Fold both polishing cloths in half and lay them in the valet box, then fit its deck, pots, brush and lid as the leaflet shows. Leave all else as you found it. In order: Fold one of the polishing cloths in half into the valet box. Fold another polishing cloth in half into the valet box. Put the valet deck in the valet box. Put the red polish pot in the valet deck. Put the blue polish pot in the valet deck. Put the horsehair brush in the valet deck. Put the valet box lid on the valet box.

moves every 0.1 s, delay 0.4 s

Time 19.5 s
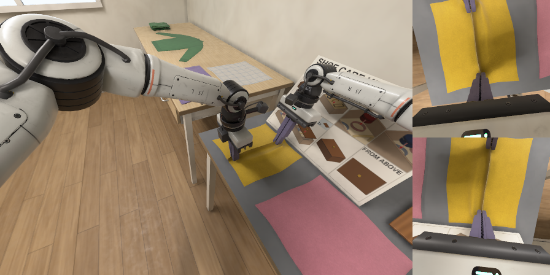C546 R570617357484599494461500592002e603543291 L526617338516598507540500408002e456521300 E500546

R501474500 L500475500e494493500
R500456500 L499457500
R500446500 L499447500
R500443500 L500443500
R500442501 L501442500
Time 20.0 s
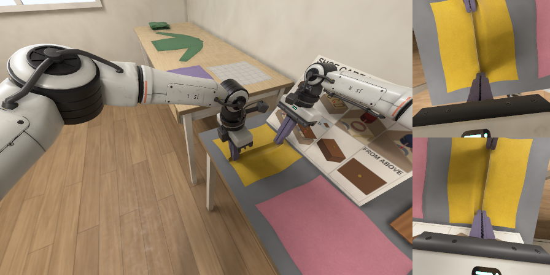C546 R570616357484598493461500592002e604542290 L526616338516598507540500408002e451527301 E500546

R500442500 L500442500
R501442497 L501442498
R505443492500501500500 L505443493500501501500
R511448484500502500500 L510447486500503501500
R519455474500504500500e519475479 L517455478500504500500
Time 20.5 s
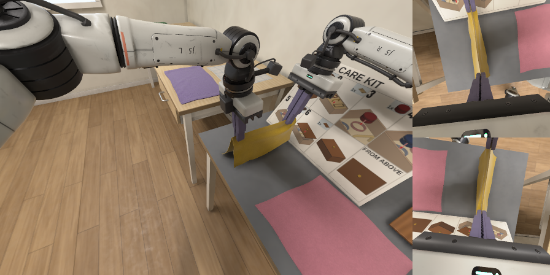C546 R570588357484598493461500592002e603530291 L526588338516598507540500408002e449515299 E500546

R525464464500505500500e530476468 L522465471500505500500
R529477456499506500500e536484461 L526477466500506500500
R529489456499506501500 L526487467500506500500
R523496465499505501500 L521496473500505500500
R515500477 L514500482499503500500
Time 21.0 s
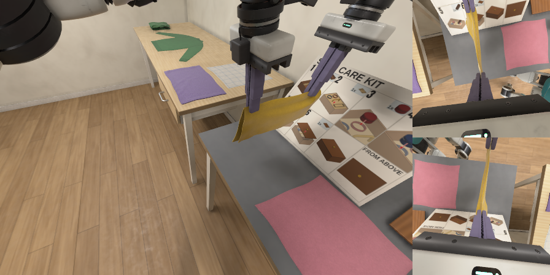C546 R575558350484599494464500593002e606516286 L530558332516598506536500407002e454502293 E500546

R507501490 L506500492
R502501498
hold
R500501500500501500500
hold
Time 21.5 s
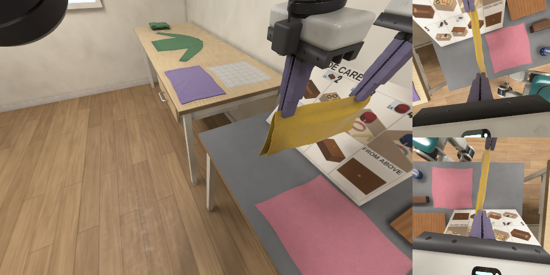C546 R588551331483598496472499596002e622514268 L542552317516599505528500404002e461498289 E500546

hold
B499500499
B494500494
B485500485
B474501475
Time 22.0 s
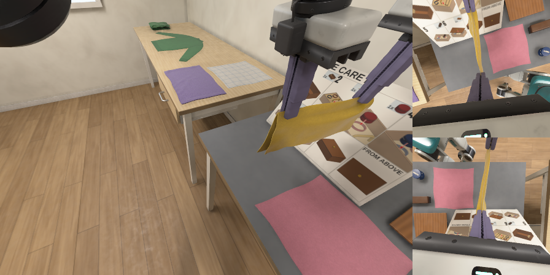C546 R588552330483598495473500596002e622515268 L543551316517599504528500404002e462498289 E500546

L501499497501501501500 B464501466
R501499498 B456501458
R501499498 L501500499501500500500 B449502450
B443503444
B438504439
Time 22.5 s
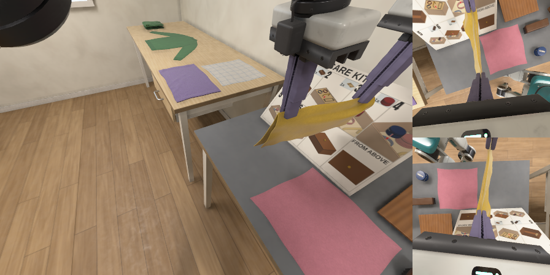C546 R588552330483598495473500596002e623514264 L542552316517599504528499404002e463498287 E500546

R500499499 B435504436
B433504435
B433504435
B435504436
B438504439
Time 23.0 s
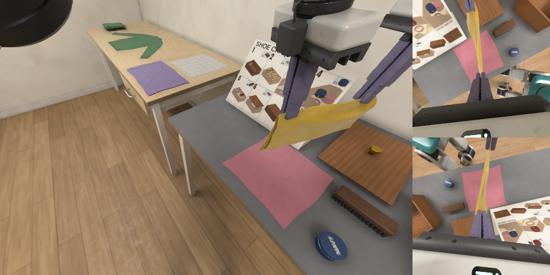C546 R589552330483598495473500596002e622515267 L543552316516599505527500404002e462497288 E500546

B443503443
R500500501499500499500 B449503449
B456502456
R499501501 B464501465
R499501501 L499500501 B473501474
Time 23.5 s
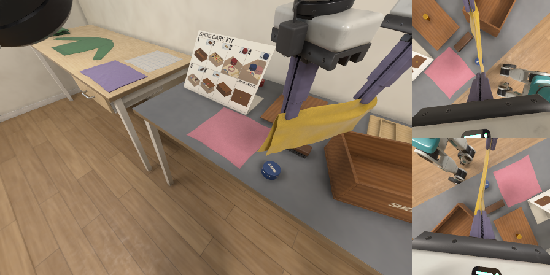C546 R589551330482598496473499596002e622515268 L543552316516599505527501404002e462498288 E500546

B483500483
R498500502 L498501502 B493500492
L499501502 B505500494
B517500487
B529499476
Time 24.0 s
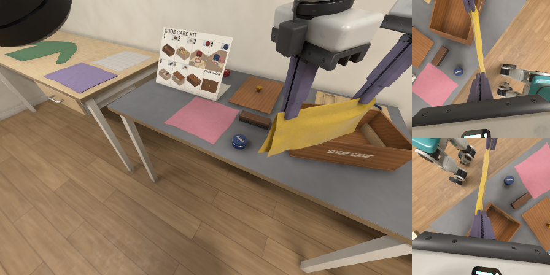C546 R589551330483598495473500596002e622515268 L543551317516599505527501404002e462497289 E500546

R502502501 B540498465
B549498457
R501501501 L501501500 B556498451
B560497447
R501500500 B563497445
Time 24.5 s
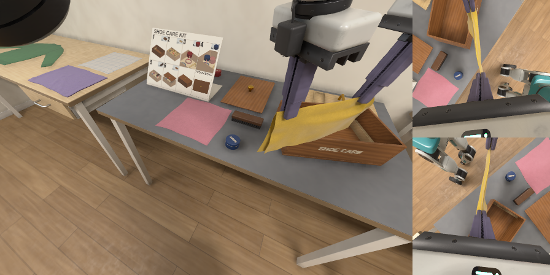C546 R588551330484599495473500596002e622514268 L543551317516599505527501404002e462497289 E500546

L501500500 B563497446
B560497448
B554497453
B546498459
B536499468
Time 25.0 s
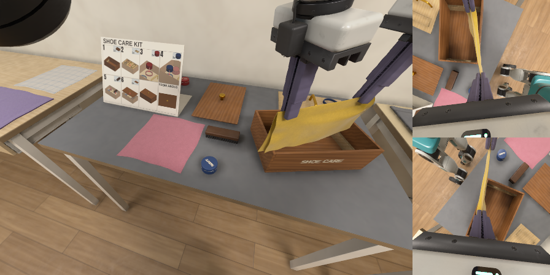C546 R589551330483598495473500596002e622515268 L543552316516599505527500404002e462497288 E500546

B526499477
R499499499 L499499499 B514500488
R499499500 L499499500500500500500
L498499499
hold
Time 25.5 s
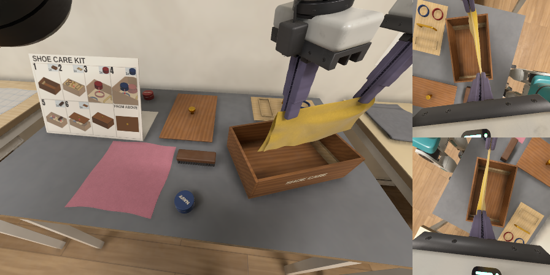C546 R589552330483598495473501596002e622515268 L543552316516599505527500404002e462497288 E500546

hold
hold
hold
hold
L500500500
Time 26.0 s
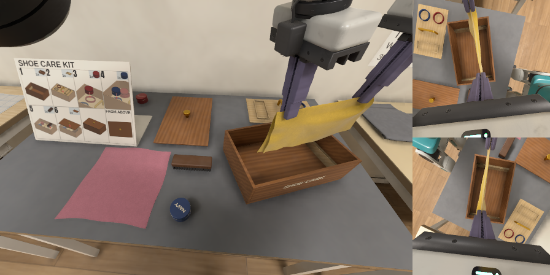C546 R588551330483598495473501596002e622514268 L542551317516599505527500404002e462498289 E500546

hold
hold
hold
hold
hold
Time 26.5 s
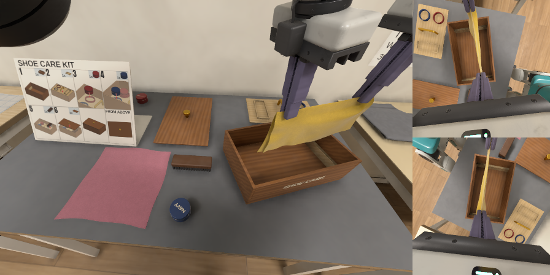C546 R588551330483598495473501596002e622514268 L542551317516599505527500404002e462498288 E500546

hold
hold
hold
hold
hold
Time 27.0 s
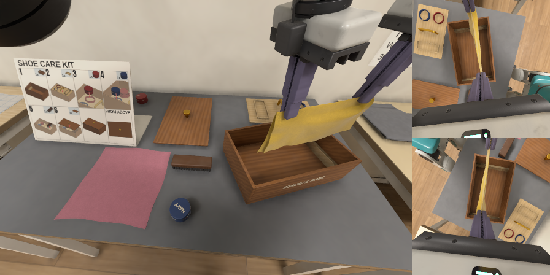C546 R588551330483598495473501596002e622514268 L542551317516599505527500404002e462498288 E500546

hold
hold
hold
hold
R503524489500501500500 L502524491500501500500
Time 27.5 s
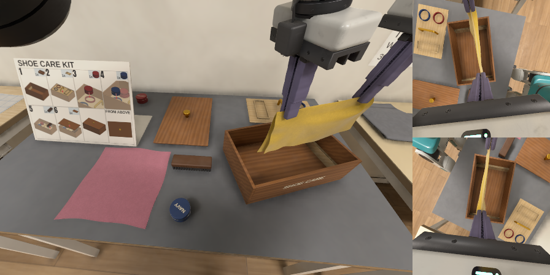C546 R588551330483598495473501596002e622514268 L542551317516599505527500404002e462498288 E500546

R505547478500502499500 L504548482500502500500
R506555476500502500500 L506556479
R505551481 L504551482
R503545486 L503544486
R502538493 L501537493
R498528508 L498528507
R495521523e492497517 L494521523
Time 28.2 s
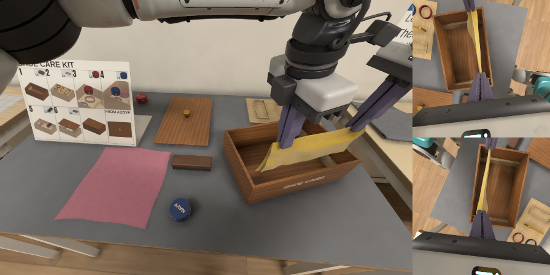C546 R590570322484599495475500597002e629523260 L544571310516599505525500403002e459502292 E500546

R491518534e486496528 L491518535
R490519539e482499533 L490520539
R490529541 L490528541
R490538541 L490537541
R491541537 L491540537
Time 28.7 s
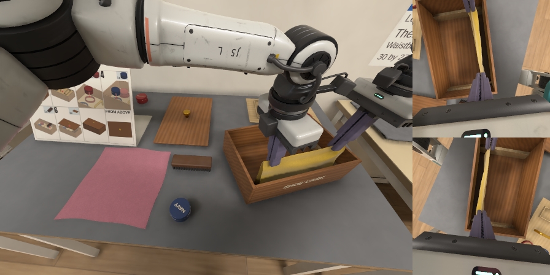C546 R589587326483598495475501597002e631528259 L543587313516599504526500403002e459510295 E500546

R492538531 L492538531
R495530522 L494530522
R497521514 L497521514
R499511507 L499511506
hold
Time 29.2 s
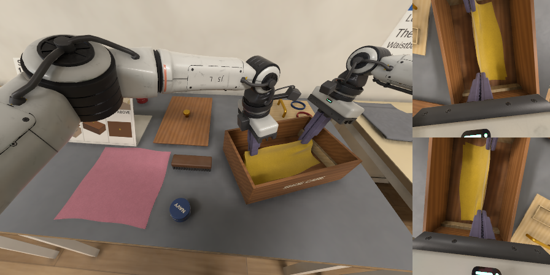C546 R584603345483598494475502597002e618531277 L538603333516599504525499403002e460524299 E500546

hold
hold
R501502499500500500528 L500500501500500499528
hold
hold
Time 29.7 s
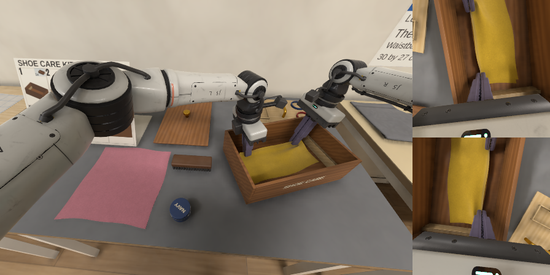C546 R582613352484599495475500597002e613536284 L536613339516599504525500403002e462532299 E500546

hold
hold
hold
hold
L500500500
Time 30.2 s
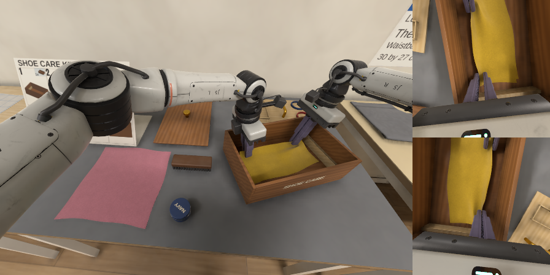C546 R582613352484599496475500597011e613536283 L536613340517598504525500403023e461532300 E500546

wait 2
R500499500500500500518 L500488500500500500518
L500473500
L500457500
R500498500 L498447499500501500500
R500488500 L488448497500504501500
R499475500 L474458495500508501500e475473500
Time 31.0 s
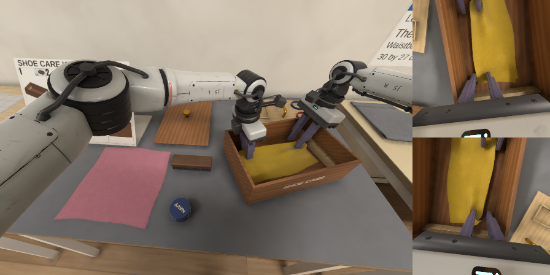C546 R583613352484599495475500597030e613536283 L536611340517598504525500403030e461531299 E500546

R498460500 L458480493499511500500e456482503
R495449499 L446500492499512500500
R482449496500501500500 L440510490499509500500
R468457491499503500500 L439511490500506501500
R455473487499504500500e493484503 L439511490500504501500
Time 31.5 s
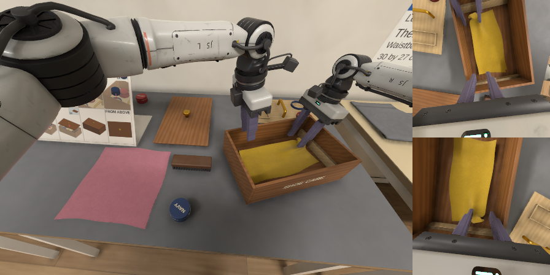C546 R582608352484599495475500597048e613534283 L531586338517599504519501402030e454517299 E500546

R447489484500504500500 L440511490
R443499483500504500500 L440511491499502500500
R443501483500504500500 L440511491499503500500e451506480
R442502484500504501500 L440511491499503501500e454505476
R442502483499505501500 L441510491499503501500e456507473
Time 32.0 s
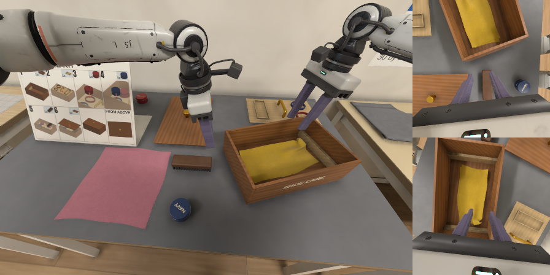C546 R570584348484599496479500598048e612523283 L500589333517598502504501400048e422515297 E500546

R443502483499505501500 L440510490e459509471
R443502484500504501500 L440511490499502501500e461510468
R443502483500504501500 L440511490500503501500e465510466
R443502483500504500500 L441510491500503501500
R443502484500505500500 L441509491500503500500
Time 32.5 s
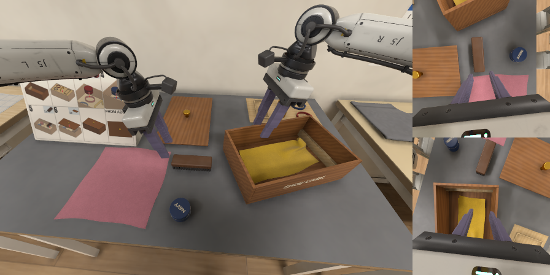C546 R538584339484599497487501599048e603521289 L467595328518598501499501400048e394518285 E500546

R443502484500505501500 L440510491499502500500
R443502483500504501500e457494510 L441510491499502501500
R443502483500504501500e454492507 L444509491500503501500
R443501484501504501500e453496505 L455508493
R443502484501504501500e451498502 L467506495500501501500
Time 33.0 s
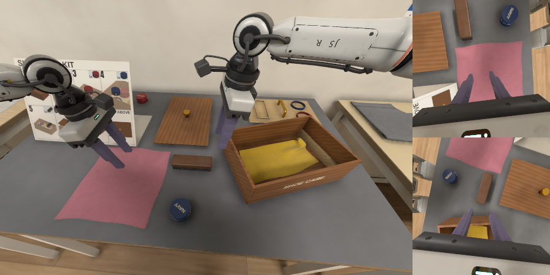C546 R510586330484599498494501600048e585518297 L437600323517598500495501400048e375525265 E500546

R443505484500505501500e449502499 L483503497
R446510484500505501500
R455524486500503501500
R467537491501502501500
R482538495
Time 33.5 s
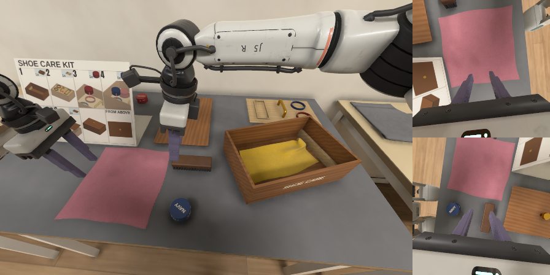C546 R475587320483599500503500600048e559515300 L407605318518598499491501400048e367531250 E500546

R494530499
R500517500
R500506500500500500500
hold
hold
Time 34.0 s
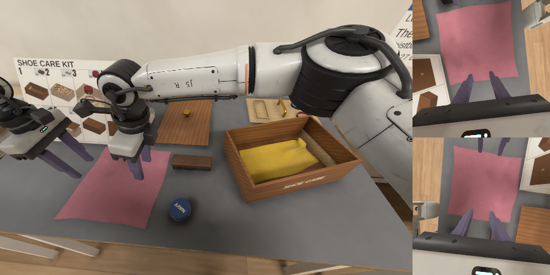C546 R454599313483599501509500600048e539523299 L406605318517599499491500400048e367531249 E500546

R502515499 L501516500
R503529499 L502531499499500499500
R502529500 L501530499
R501519500 L500519500
R500511500 L500512499
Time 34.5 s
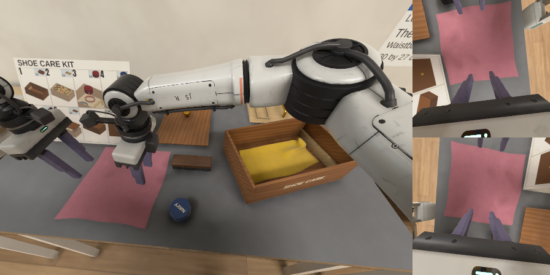C546 R454605313483599502509500600048e538525299 L406605318517599499491500400048e367531249 E500546

R500508500 L500508500
L500504500
R500503500
hold
hold
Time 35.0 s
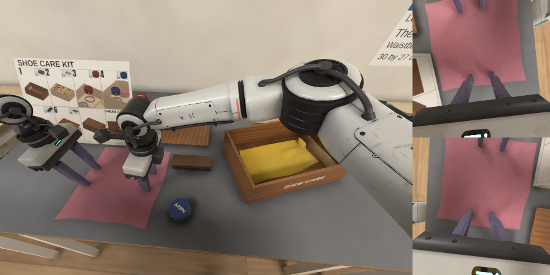C546 R455616313483599502509500600048e538531300 L407617318518598498491500400048e367533251 E500546

R500503500500500500493 L500504500500500500493
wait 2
R500503500500500500504 L500504500499500500504
hold
R501503501500500500493 L500504499499500499493
hold
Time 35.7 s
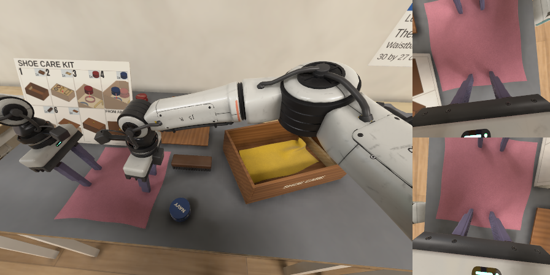C546 R454617313482598502509500600048e538532300 L407617318517599499491500400048e367533251 E500546

hold
R501503501500500499504 L500504499500500500504
R501503500500500499493 L499504499500500500493
hold
L499504499499500500500
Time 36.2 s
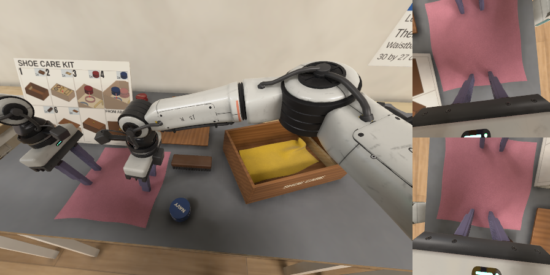C546 R454617313482598501509500600042e538532300 L407617318518598498491500400042e367533251 E500546

R501503500500500500504
R500503501500500500493 L499504500499500500493
hold
L500504499500500500493
R501503501500500500504
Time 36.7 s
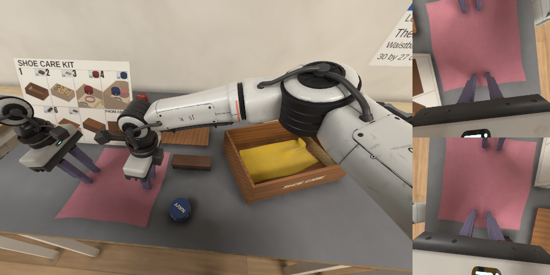C546 R454617313483598502509500600029e538532300 L407617318518598498491500400029e367533251 E500546

L499504499499500500493
hold
L499504499500500500497
R500503501500500499504
L499504499499500500497
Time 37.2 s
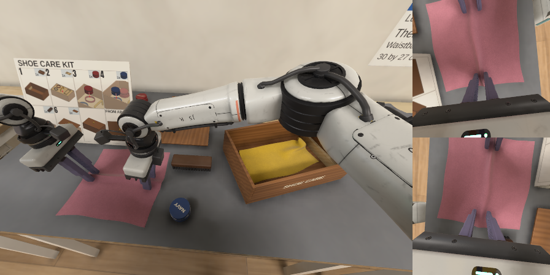C546 R454617313482598501509500600030e538532300 L407617318517598499490500400016e367533251 E500546

hold
R501503501500500500504
hold
R501503501500500500504
L499504499500499500504
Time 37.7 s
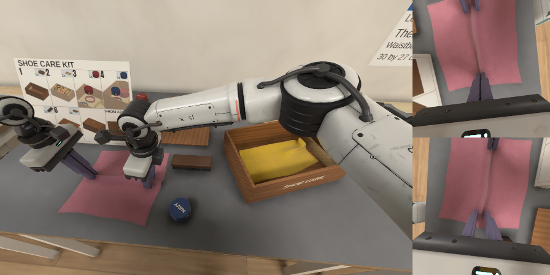C546 R454617313483598501509500600019e538532300 L407617318517598499490500400002e367533252 E500546

R501503501500500499504
L499504499499500500500
R501503501500501500504
hold
R501503501500500499504
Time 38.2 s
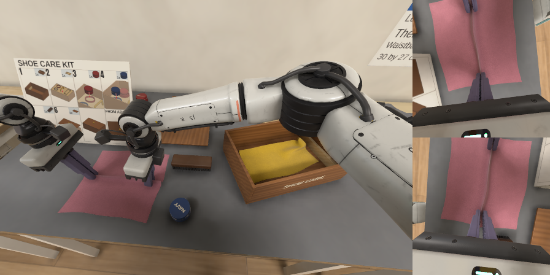C546 R454617313482598501509500600008e538532300 L407617318517598498490500400002e367533251 E500546

hold
hold
R501503501500500500500
hold
hold
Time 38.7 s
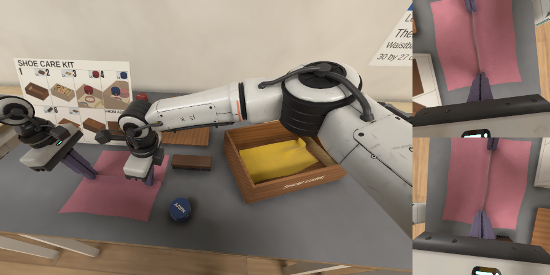C546 R454617313482598501509500600002e538532300 L407617318517598498491500400002e367533252 E500546

Le499505499
R501497501 L499498499
R501488501 L499489499
R500473501 L500473500
R500459500 L500459500
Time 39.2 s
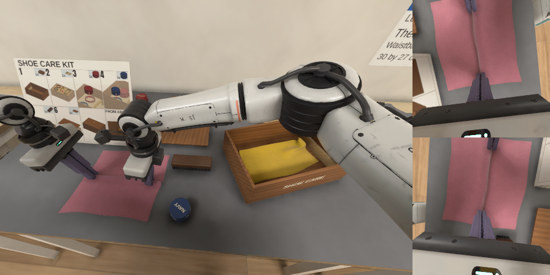C546 R454617313482598501509500600002e538532300 L407617318517598498491500400002e367533252 E500546

R501451500 L500451500
R500448499 L500448500
R501446500 L500446500
R502446501 L501446500
R506447502 L506447501
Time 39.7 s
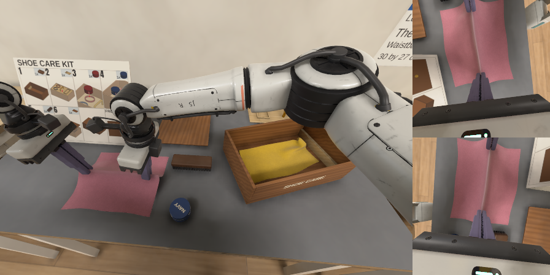C546 R454606313482598502509500600002e539526300 L407606318517598498491500400002e367533249 E500546

R513449503500499499500e508473493 L512449502500499500500
R522454506500498500500 L522454504500498500500
R532461509500497500500 L532461505500498500500
R541472511499497500500 L540472507499497500500e516478522
R547482513499497499500 L546482507500496500500e518480523
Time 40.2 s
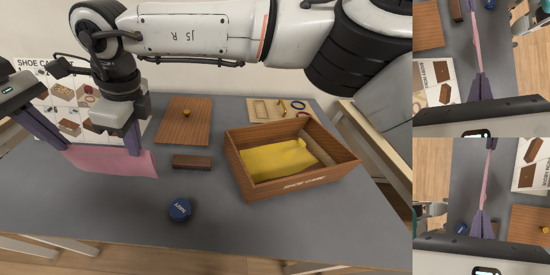C546 R456577313482598502509500600002e541512297 L408577318518598498491500400002e368527251 E500546

R550490514500496499500 L549490508500496500500e519485524
R551496514500496499500 L550497508500496500500
R551500514500496499500 L551500508500496499500
R551501515500496499500 L551501508500496499500
R551501515499496500500 L551501508500496500500
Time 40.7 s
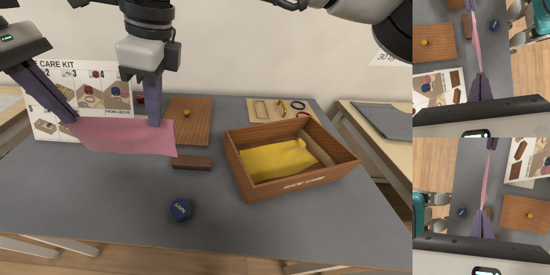C546 R474558319482598501504500600002e557504296 L426558321517598499496500400002e375516262 E500546

R551501514499496500500 L552501508501496500500e530488523
R552500514500496499500 L552501508501496499500e531488521
R551500514500496499500 L551501508500496499500e534490521
R551500514500496499500 L551501509500496499500
R551501515500496499500 L551502509500496500500
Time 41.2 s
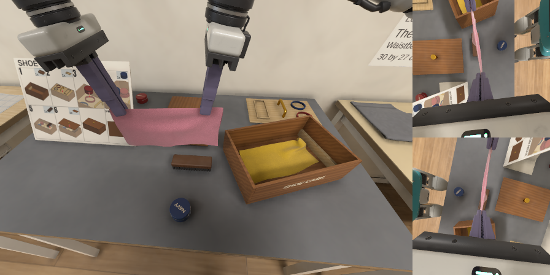C546 R502557327482598499497500600002e580507295 L454557325517599500503499400002e389510277 E500546

R551500515500496499500 L551501509501496500500
R551500514500496499500e521503488 L552501509501496499500
R551500514500496499500 L551501508500496499500
R551500515500497499500 L551501509500496500500
R551500515500497499500 L552501509501496500500
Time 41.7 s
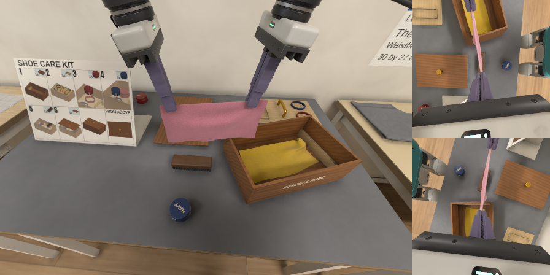C546 R530557335482598498489500599002e597512290 L482557329517599501511499401002e409505288 E500546

R551500514501496500500 L552501509501496500500
R549500514501496500500 L550501509501495499500
R548500514500496499500 L549501509501496499500
R542500512500497498500 L542501508501497500500
R532500509500497499500 L532501506501497500500
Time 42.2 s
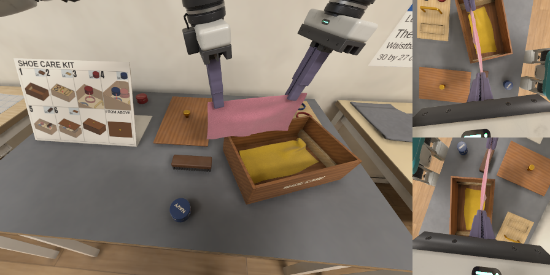C546 R558557343482598496482501598002e607515284 L510557334517599502518499402002e435503295 E500546

R519500505 L519501505
R507500503 L507501504
hold
hold
hold
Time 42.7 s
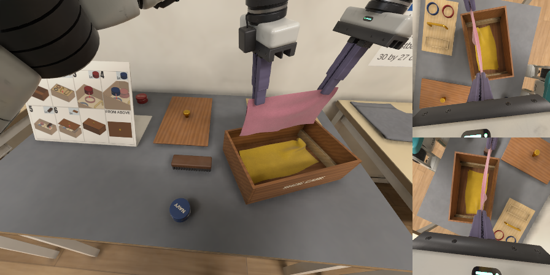C546 R581557349482598495475501597002e608516284 L534557337516599504525499403002e463506293 E500546

hold
hold
R500502501 L499502501
R499511504 L499511504
R498523509 L498523509
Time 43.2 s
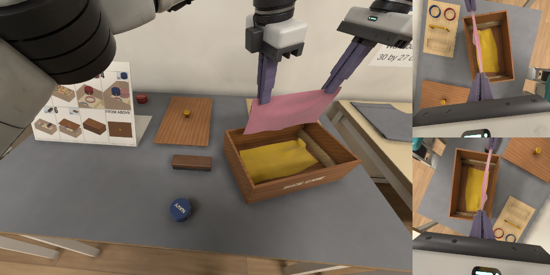C546 R583558350483598495475501597002e608516284 L536558338517598504525500403002e466507292 E500546

R497536515 L497537514
R497545517 L496545516
R497545514 L496544514
R499538507 L498538507
R503528492e515509490 L501528492
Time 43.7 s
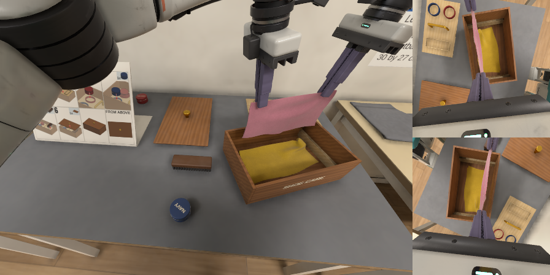C546 R583561352483598495475500597002e608518285 L536561340517598504525500403002e466510293 E500546

R506520478 L506520477
R509517466501500500500 L508517466
R511520460 L509519461
R511529458 L510528459
R511537459 L510537458
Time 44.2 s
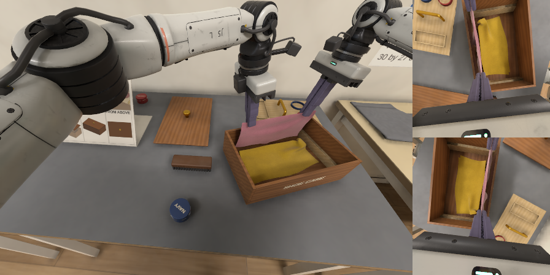C546 R582583357483598494474501597002e608527286 L535583345517598504525500403002e463520297 E500546

R510540462 L509540462
R509537468 L507538469499500500500
R507530477 L505530478
R504522485 L503522486
R502511493 L501511493
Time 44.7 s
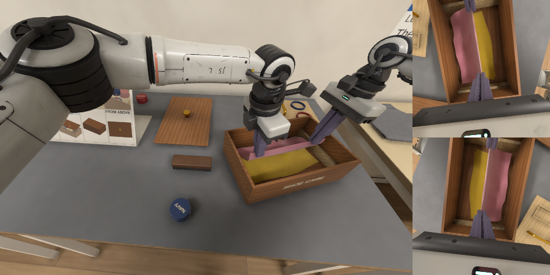C546 R587596338483598496474500597002e625533269 L540596326517598505525501403002e458521299 E500546

hold
R501500500
hold
R501500500500500500528 L500500500500500500528
hold
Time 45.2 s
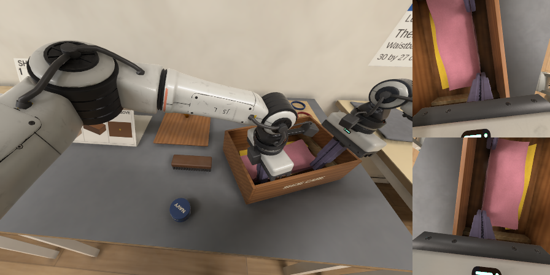C546 R590612325483598495474500597002e631538259 L543612313517598504525500403002e460526299 E500546

hold
hold
L500500500
hold
hold
